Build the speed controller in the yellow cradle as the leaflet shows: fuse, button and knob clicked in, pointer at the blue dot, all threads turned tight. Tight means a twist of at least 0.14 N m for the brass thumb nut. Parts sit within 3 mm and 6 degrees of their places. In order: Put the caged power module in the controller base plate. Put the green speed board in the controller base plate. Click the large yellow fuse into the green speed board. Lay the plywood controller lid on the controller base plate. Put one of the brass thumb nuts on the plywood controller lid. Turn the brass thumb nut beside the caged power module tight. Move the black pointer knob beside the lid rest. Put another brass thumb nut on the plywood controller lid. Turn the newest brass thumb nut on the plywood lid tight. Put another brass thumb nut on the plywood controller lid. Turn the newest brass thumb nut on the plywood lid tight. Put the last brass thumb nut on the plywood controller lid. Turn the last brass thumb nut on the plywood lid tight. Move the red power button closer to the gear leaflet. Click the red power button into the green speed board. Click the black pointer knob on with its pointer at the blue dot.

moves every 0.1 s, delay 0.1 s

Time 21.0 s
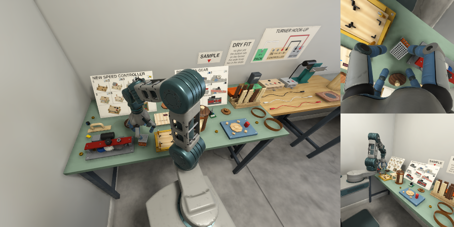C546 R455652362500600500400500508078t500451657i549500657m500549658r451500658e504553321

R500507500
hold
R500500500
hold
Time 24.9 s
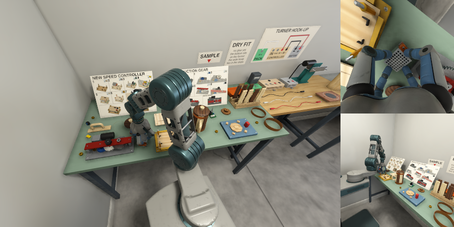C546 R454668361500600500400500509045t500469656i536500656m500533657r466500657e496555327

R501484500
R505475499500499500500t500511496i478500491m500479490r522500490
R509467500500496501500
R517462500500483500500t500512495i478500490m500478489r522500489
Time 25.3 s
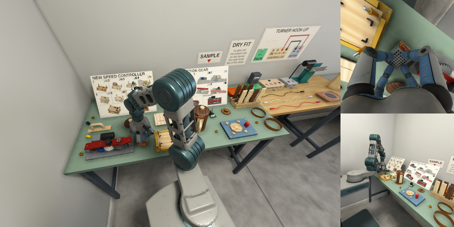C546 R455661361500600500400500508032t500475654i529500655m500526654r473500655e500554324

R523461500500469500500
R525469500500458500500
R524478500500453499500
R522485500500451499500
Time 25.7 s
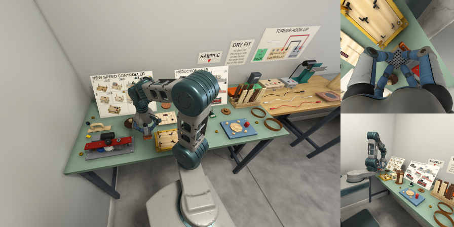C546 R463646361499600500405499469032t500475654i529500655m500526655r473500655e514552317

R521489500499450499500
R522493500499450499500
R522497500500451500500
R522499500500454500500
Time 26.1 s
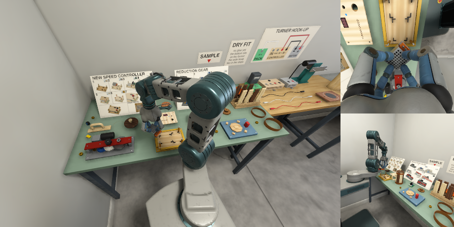C546 R473641361500600500450500414032t500475654i529500655m500526655r473500655e523552315

R523501500500459500500
R523505500500468500500
R523509500500477500500
R516511500500488500500
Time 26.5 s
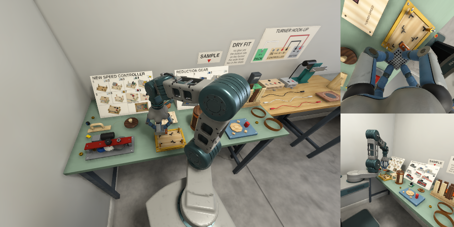C546 R482642361500600500507500400032t500475654i529500655m500526655r473500655e530552313

R507511500
R501507500
hold
hold
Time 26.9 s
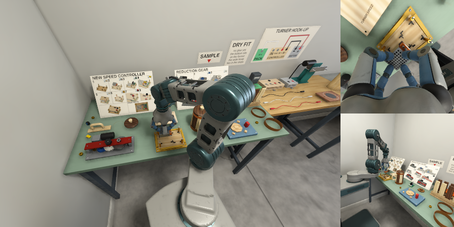C546 R487647361500600500518500402032t500475654i529500655m500526655r473500655e532552313

hold
hold
R500500500500499500500
hold
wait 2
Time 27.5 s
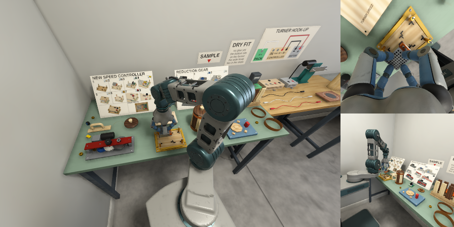C546 R487647361500600500518500402032t500475654i529500655m500526655r473500655e532552313

R502502498502500503500
R503505497504499505500
R504510497504499506500
R502515498503499505500
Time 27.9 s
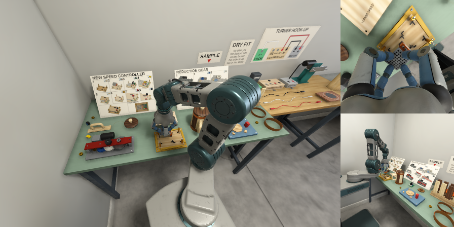C546 R487648360495600504519504402032t500475654i529500655m500526655r473500655e534552311

R501518499e502500505
R501518500e499500510
R500515500e497500510
R500511500e497500507
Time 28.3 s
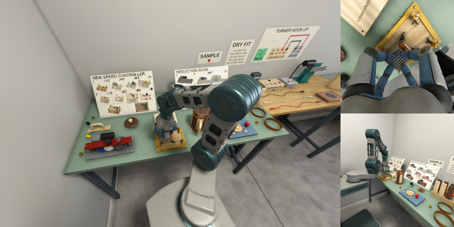C546 R488656360492600505519507402032t500475654i529500655m500526655r473500655e535552313

R500507500e499500505
R500504500
R500503500
R500502500
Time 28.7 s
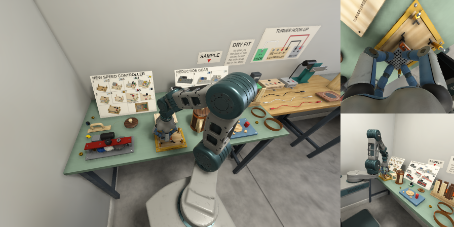C546 R488659360492600505519507402032t500475654i529500655m500526655r473500655e534552315

R500501499
R501500498
R500500499498500500500
R500501502496500499500e498502509
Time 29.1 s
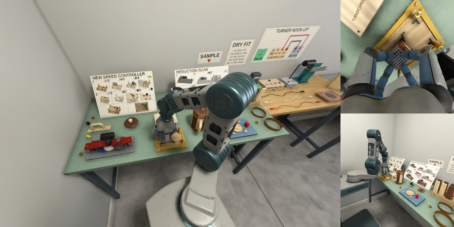C546 R488660360492600505519507402032t500475654i529500655m500526655r473500655e534552315

R500501503495500499500
R500501502495500499500
R500500502
R501500502
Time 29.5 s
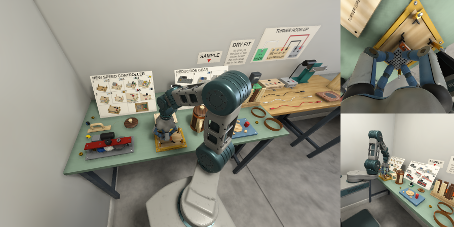C546 R488660360493600498519500402032t500475654i529500655m500526655r473500655e533553319

R501501501500500498500
R499502500500500496500
R498503500501500495500
R498502500501500496500
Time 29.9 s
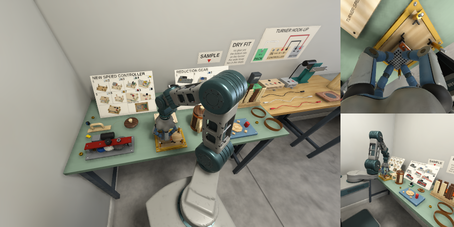C546 R488661361497600498519499402032t500475654i529500655m500526655r473500655e531553320

R499503499
R499504499
hold
hold
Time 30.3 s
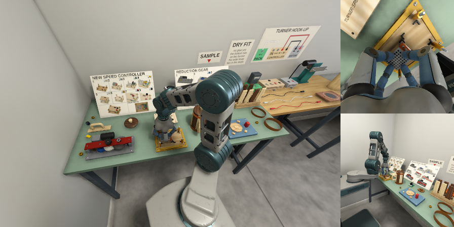C546 R487662361500600499519499402032t500475654i529500655m500526655r473500655e529553321

hold
Rt500509496i481500491m500481491r519500491
Rt500497500i494500497m500496497r505500497
R500501500500500500500t500484503i511500502m500514502r487500502
Rt500479503i517500502m500520502r481500502
Ri520500503m500521503r478500503
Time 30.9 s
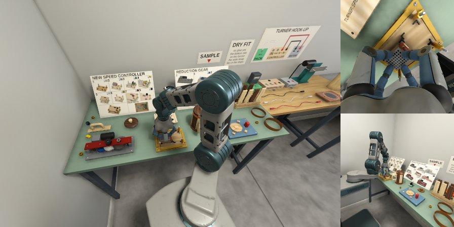C546 R487662361500600499519499402046t500466656i531500655m500531655r469500655e528553322

Ri516500502m500512502r487500502
Ri505500501m500504501r496500501
hold
R500497500i498500500
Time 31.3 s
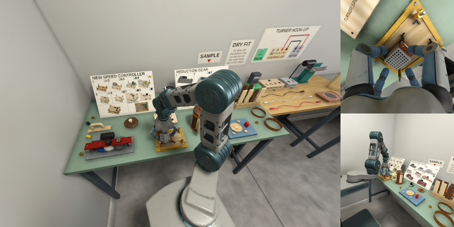C546 R487662361500600499519499402074t500454657i549500658m500547658r452500658e528553322

R500492500
R500486500
R500481500
R500480500
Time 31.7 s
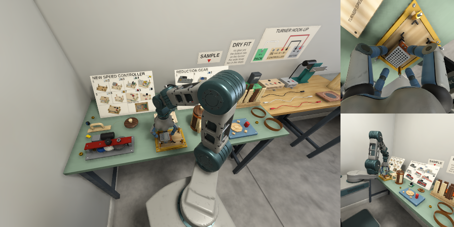C546 R487658361500600499519499402073t500454657i547500658m500546658r453500658e530553320

R499480500
R500486500
R500493500
hold
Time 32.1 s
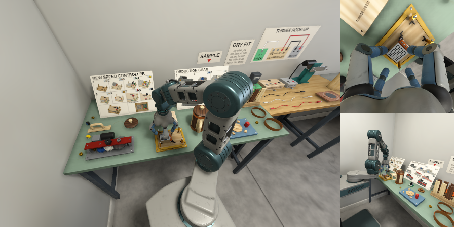C546 R487651361500600499519499402073t500454657i547500658m500546658r453500658e533552317

hold
hold
R501495502t500511501i487500500m500488500r513500500
R502489505t500512501
R506484513t500512500i487500500m500487500r513500500
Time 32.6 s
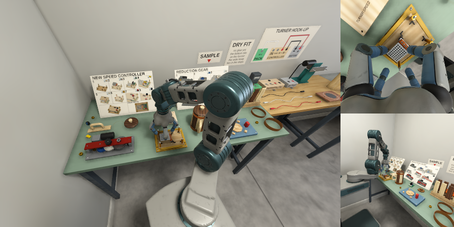C546 R487650361500600499519499402069t500456658i545500658m500544658r455500658e533552317

R510482521500501500500t500514499i487500499m500487499r514500499
R516479529500504500500t500514500i487500500m500487500r513500500
R520475534500508500500t500503499i495500498m500495498r505500498
R526474536500513500500t500511495i481500492m500482492r519500492
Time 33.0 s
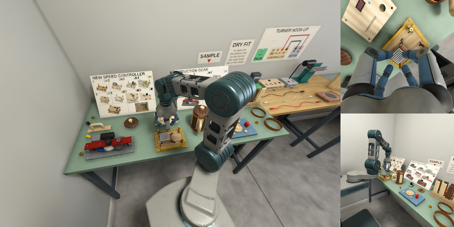C546 R491642369500600499517499401035t500474658i528500658m500528657r473500658e534552317

R529476536500516499500t500504498i495500498m500495498r505500498
R530479534500518499500t500514495i482500492m500482492r518500492
R529483530500519499500t500519490i476500485m500475485r525500484
R528486527501519499500t500496503i505500504m500505504r494500504
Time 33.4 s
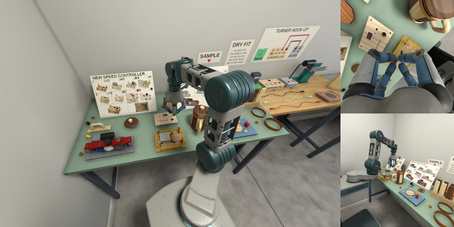C546 R503632384500600498495498400014t500483654i516500653m500516653r485500653e535553322

R528488525501519499500t500492504i509500505m500509505r492500505
R527490523500519500500t500490505i512500506m500512506r488500506
R527491523500519500500t500496502i506500503m500506503r494500503
R528493522501519499500i503500502r496500502
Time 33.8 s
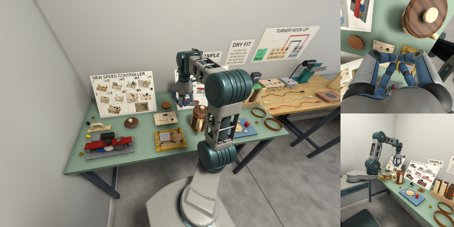C546 R515627395500600499468499405019t500481656i518500655m500519655r483500655e536554327

R528495520501519499500
R529496519501519500500
R530498519500519500500
R531500518500519499500
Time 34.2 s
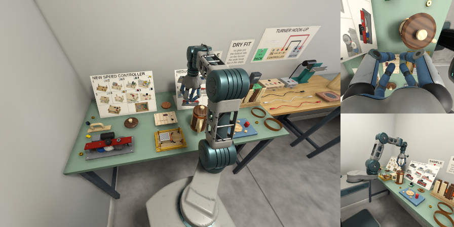C546 R527624404500600499443499418024t500479657i521500657m500522657r479500657e538556333

R531502518501519499500
R533504517501519500500
R536508517500519500500
R539513518500519500500
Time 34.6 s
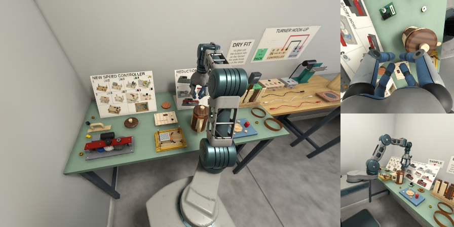C546 R540625412500600500422499438024t500479657i521500657m500522657r479500657e542559340

R541517517501518500500
R544523514501516499500
R544529512501512499500
R539532509501507500500
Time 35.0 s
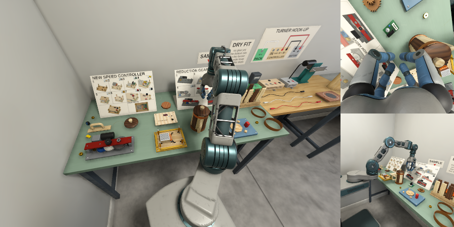C546 R558632418500600499408499460024t500479657i521500657m500522657r479500657e548564347

R534533505501504500500
R526530502
R519525501
R510519501
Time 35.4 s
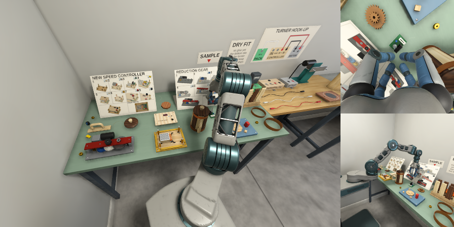C546 R573645421499600500406499467024t500479657i521500657m500522657r479500657e555569352

R503514500
R499507500
R499502500
hold
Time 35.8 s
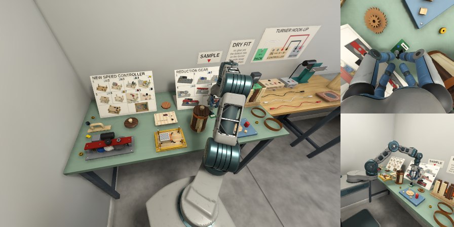C546 R575652421500600500406500467024t500479657i521500657m500522657r479500657e557570353

hold
hold
R500505501
R500510501
R500515501
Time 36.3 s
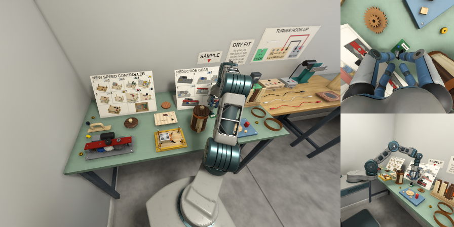C546 R575653421500600500406500467024t500479657i521500657m500522657r479500657e557571353

R500518501
R500518500
R500516500
R500513500
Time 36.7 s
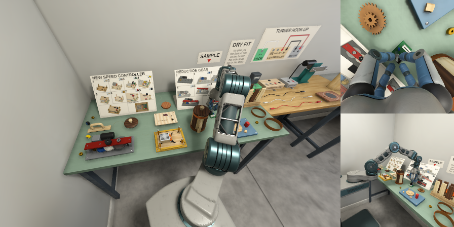C546 R575660422500600500406500467024t500479657i521500657m500522657r479500657e557573355

R500509500
hold
R500501500
hold
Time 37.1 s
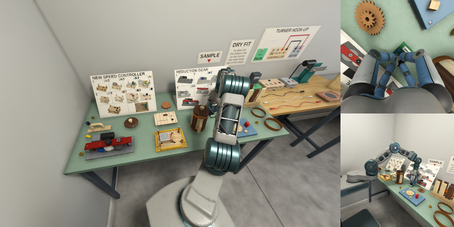C546 R575663422500600500406500467024t500479657i521500657m500522657r479500657e558574356

hold
Rt500505500i496500500m500496500r504500500
hold
Rt500505500i496500500m500496500r505500500
Rt500505500i496500500m500496500r505500500
Rt500505500i496500500m500496500r505500500
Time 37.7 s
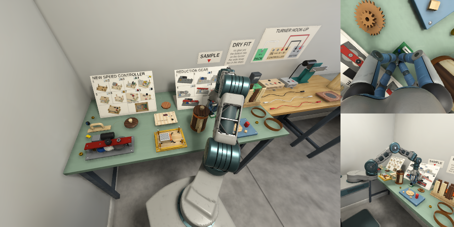C546 R575664422500600500406500467016t500484657i518500657m500518657r483500657e558574356

Rt500505500i496500500m500496500r505500500
Rt500505500i496500500m500496500r505500500
Rt500505500i495500500m500496500r505500500
Rt500506500i495500500m500495500r505500500
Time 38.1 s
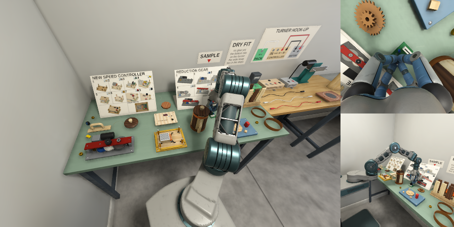C546 R575663422500600500406500467006t500489658i514500657m500514657r488500658e558574356

Rt500501500i494500500m500499500r501500500
Rt500502499i498500499m500498499r502500499
Rt500510494i488500493m500487493r513500492
Rt500517490i479500486m500477486r524500485
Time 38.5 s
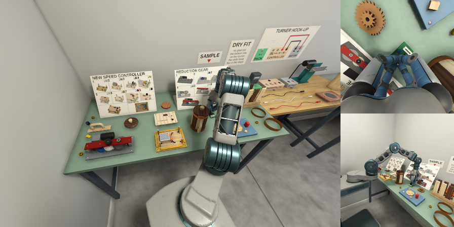C546 R575663422500600500406500467004t500491659i511500659m500513658r489500659e558574356

hold
hold
Rt500514492r521500487
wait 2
R500494500
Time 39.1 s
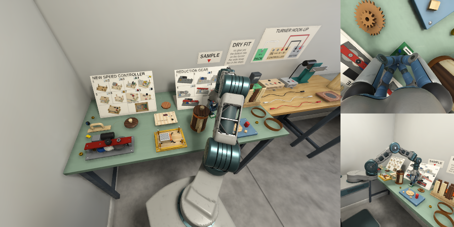C546 R575664422500600500406500467000t500493657i510500657m500512658r491500657e558574356

R499487500
R492482503
R482480507
R469480510t500513492i481501488m500475485
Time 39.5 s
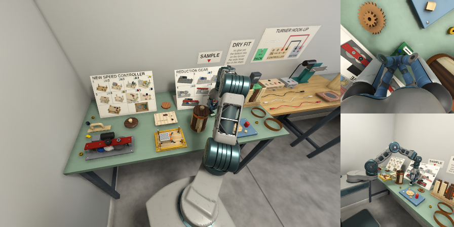C546 R574659422500600500406500467000t500494657i509500657m500513658r492500657e557572355

R459479511499500500500i481501488
R453477508499501500500i482501488
R451476505500502500500i482501489m499475484
R450476499500502500500t500514492i481501488m499473483r523500486e478491494
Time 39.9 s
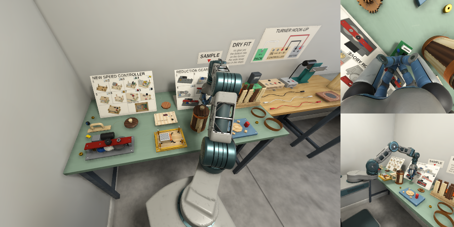C546 R558650426500600500405500467000t500494657i509500657m500514658r491500657e548570356

R450477494500502500500t500513492i482501489m499475484r521500486
R452477487500503500500t500515491i479502487m499472482r524500484
R452478482500503500500t500516489i477502485m499469479r526500482
R454479476499503501500t500518487i474502482m499467476r529500479
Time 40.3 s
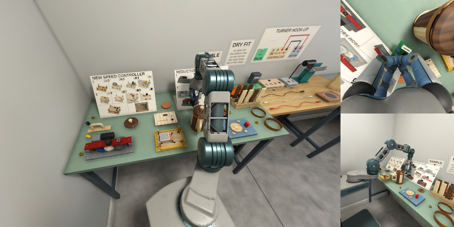C546 R537640424500600501404500471000t500494657i509500657m500514658r491500657e538565352

R457482471499503501500i475502482m498467476
R461486464499503500500t500518488i475502482m498467476
R464489459500503500500i475502482m498468477
R470494454500503501500i475502483m498468477
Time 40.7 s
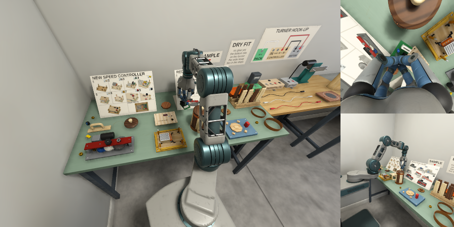C546 R519633412500600500403500475000t500494656i509500657m500513658r491500657e531558341

R476498451499503501500i475502483m498468477
R482504448498503500500i475503483m498468477
R488509448499502500500i475503483m498468477
R494513450i475503483m497468477
